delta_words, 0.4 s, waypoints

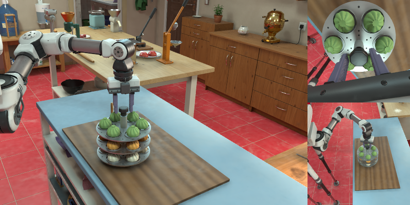R -95 492 1055, 0 100 -1, 96 0 27, 45. Base. Camera 706, 1 40 92, 100 -4 0

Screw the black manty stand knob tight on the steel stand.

R right 0 ccw 25 close 20 B500500500
